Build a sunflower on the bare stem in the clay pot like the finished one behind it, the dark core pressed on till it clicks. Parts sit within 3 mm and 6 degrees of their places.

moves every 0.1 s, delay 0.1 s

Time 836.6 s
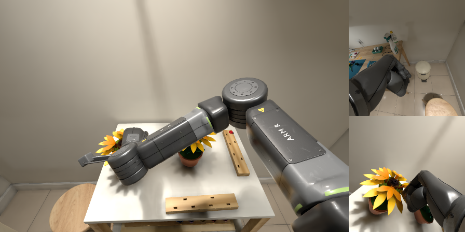C540 R464614345487592536493463593000t521544581i518546624m506543575r490540566l478539560e544555330 L322591306487594531591499541000t521456580i518453624m506456574r490460567l478461560e366559224 E484539

R502504499
R502504499
R503502500
R504500502
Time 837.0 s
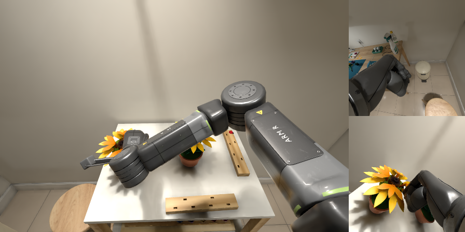C540 R464616345487592536494463593000t521544581i518546624m506543575r490540566l478539560e544557330 L322591306487594531591499541000t521456580i518453624m506456574r490460567l478461560e365559224 E484539

R505499502
R505499501
R505499500
R504499500
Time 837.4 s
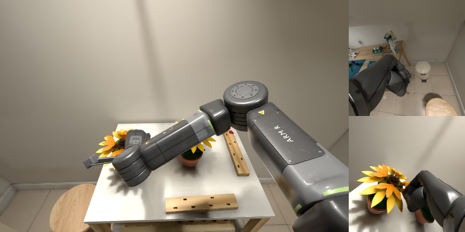C540 R466616346487592536494463593000t521544581i518546624m506543575r490540566l478539560e545557330 L322591306487594531591499541000t521456580i518453624m506456574r490460567l478461560e365559224 E484539

R503499500
hold
hold
hold
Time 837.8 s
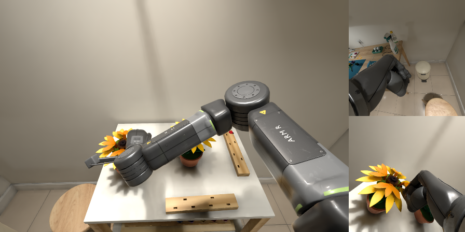C540 R466616346487592536493463593000t521544581i518546624m506543575r490540566l478539560e546557330 L322591306487594531591499541000t521456580i518453624m506456574r490460567l478461560e365559224 E484539

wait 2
R502499499
R503499500
R504499500
R504499500
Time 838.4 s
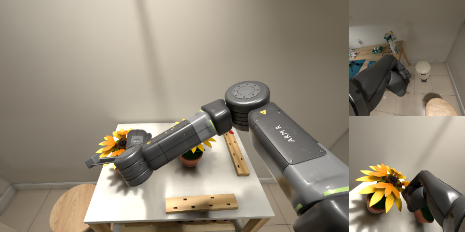C540 R467616346487592536494463593000t521544581i518546624m506543575r490540566l478539560e547557330 L322591306487594531591499541000t521456580i518453624m506456574r490460567l478461560e365559224 E484539

R504499500
hold
R502499500
hold
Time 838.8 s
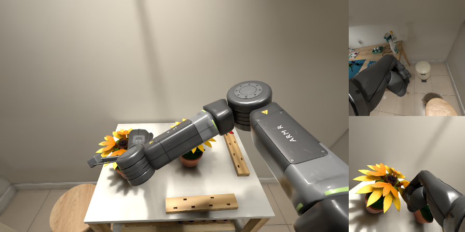C540 R468616347487592536494463593000t521544581i518546624m506543575r490540566l478539560e548557330 L322591306487594531591499541000t521456580i518453624m506456574r490460567l478461560e365559224 E484539

hold
hold
hold
R501499498
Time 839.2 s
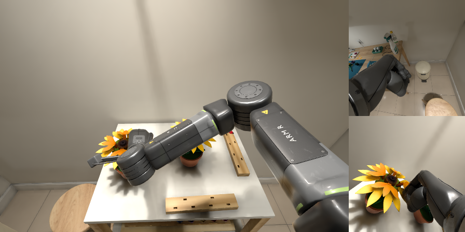C540 R468616347487592536494463593000t521544581i518546624m506543575r490540566l478539560e548557330 L322591306487594531591499541000t521456580i518453624m506456574r490460567l478461560e365559224 E484539

R500498497
R499495497
R500490498
R501485499e499489500
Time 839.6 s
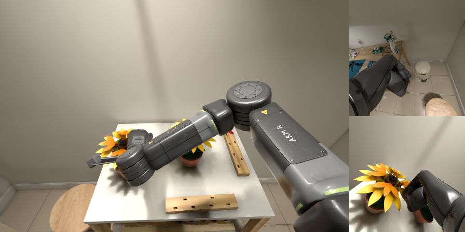C540 R467616346487592536494463593000t521544581i518546624m506543575r490540566l478539560e547557330 L322591306487594531591499541000t521456580i518453624m506456574r490460567l478461560e365559224 E484539

R502482500500501500500
R502484501496505501500
R502488501491510503500
R503490503488513504500
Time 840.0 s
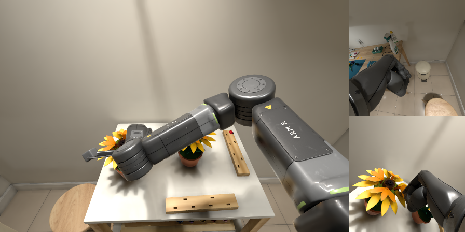C540 R467610346487593534496465594000t521544581i518546624m506543575r490540566l478539560e547553330 L322591306487594531591499541000t521456580i518453624m506456574r490460567l478461560e365559224 E484539

R505491504488514504500
R506492505488515505500
R507494505488515506500e501501500
R508495506489515507500
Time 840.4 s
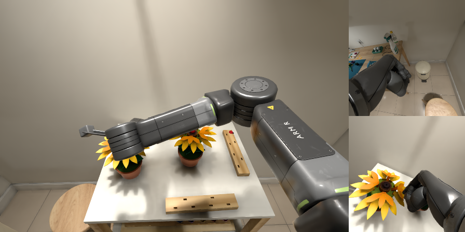C540 R469607348487597521516481597000t521544581i518546624m506543575r490540566l478539560e548554330 L322591306487594531591499541000t521456580i518453624m506456574r490460567l478461560e366559224 E484539

R509496506490515507500
R510498506489515508500
R509499506489515508500
R509500506490515509500
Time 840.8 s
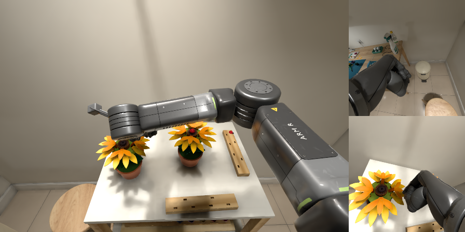C540 R471606350480598509538499593000t521544581i518546624m506543575r490540566l478539560e550556331 L322591306487594531591499541000t521456580i518453624m506456574r490460567l478461560e365559224 E484539

R510500506491516509500
R510501505492516510500
R509502505493516510500e510506500
R509504505493515510500
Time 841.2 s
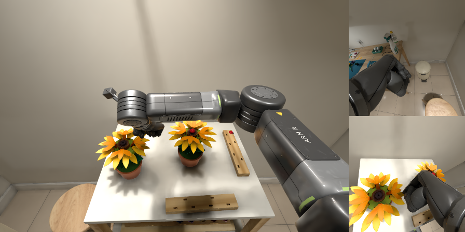C540 R474606352468595502556517581000t521544581i518546624m506543575r490540566l478539560e554560330 L322591306487594531591499541000t521456580i518453624m506456574r490460567l478461560e365559224 E484539

R509503504493515511500
R509504504494516511500
R508505503494516511500
R507506503495516511500
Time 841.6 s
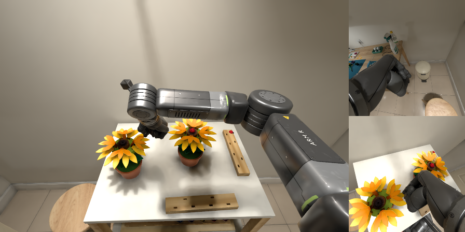C540 R477607354455589501568534565000t521544581i518546624m506543575r490540566l478539560e559563330 L322591306487594531591499541000t521456580i518453624m506456574r490460567l478461560e365559224 E484539

R507507502495515512500
R506507501497514511500
R506506501497512509500
R505506501498509506500
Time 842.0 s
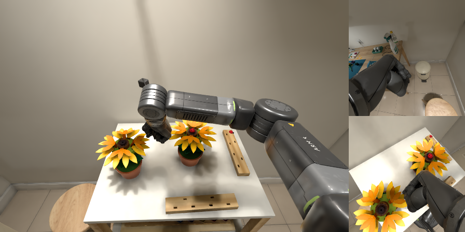C540 R478610355442581507574549546000t521544581i518546624m506543575r490540566l478539560e564569329 L322591306487594531591499541000t521456580i518453624m506456574r490460567l478461560e365559224 E484539

R504507501499507505500
R503511500
R503513501
R503510500
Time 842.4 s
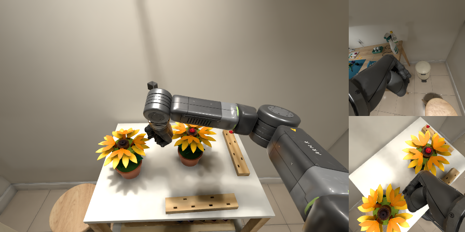C540 R479613356437577512575555538000t521544581i518546624m506543575r490540566l478539560e566572328 L321591306487594531591499541000t521456580i518453624m506456574r490460567l478461560e365559224 E484539

hold
hold
hold
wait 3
R500506500500500501500
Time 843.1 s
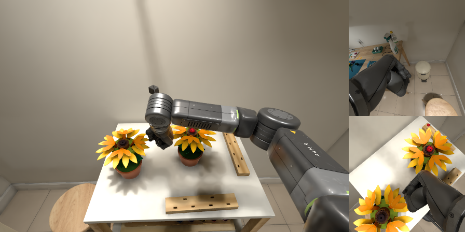C540 R480616356437577512575555538000t521544581i518546624m506543575r490540566l478539560e567574327 L322591306487594531591499541000t521456580i518453624m506456574r490460567l478461560e365559224 E484539

R499514500e498503499
R498518500e497506498
R497515499e497507498
R495512498e494507499
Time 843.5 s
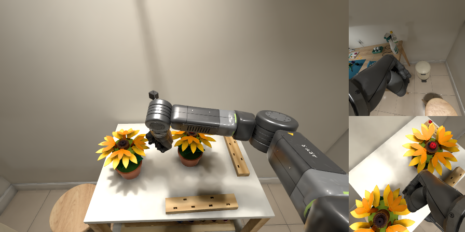C540 R479622357437577512574555538000t521544581i518546624m506543575r490540566l478539560e567576327 L321591306487594531591499541000t521456580i518453624m506456574r490460567l478461560e365559224 E484539

R494507498
R494503498
R495500498
hold
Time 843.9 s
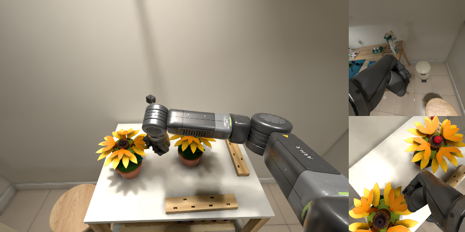C540 R476625356437577512574555538000t521544581i518546624m506543575r490540566l478539560e564578327 L322591306487594531591499541000t521456580i518453624m506456574r490460567l478461560e365559224 E484539

hold
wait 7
R501498500
R501496500
hold
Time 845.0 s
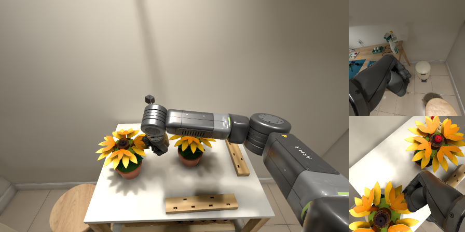C540 R476625356437577512574555538000t521544581i518546624m506543575r490540566l478539560e563578327 L322591306487594531591499541000t521456580i518453624m506456574r490460567l478461560e365559224 E484539

R502496499
R502497499
R501496499
R501496499
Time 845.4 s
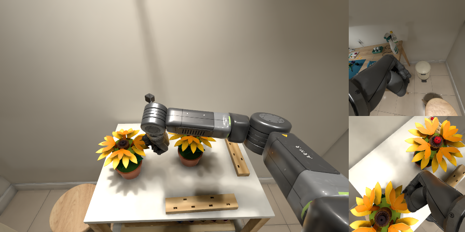C540 R476624356437577512574555538000t521544581i518546624m506543575r490540566l478539560e563577327 L322591306487594531591499541000t521456580i518453624m506456574r490460567l478461560e365559224 E484539

R501496499
R501496499
R501496499
hold
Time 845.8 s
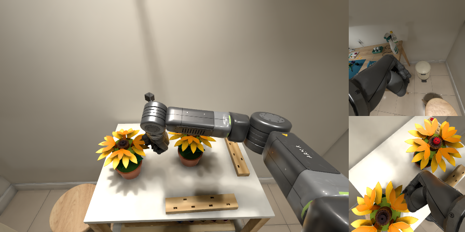C540 R476622356437577512574555538000t521544581i518546624m506543575r490540566l478539560e563577327 L322591306487594531591499541000t521456580i518453624m506456574r490460567l478461560e365559224 E484539

hold
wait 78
R501499500
hold
hold
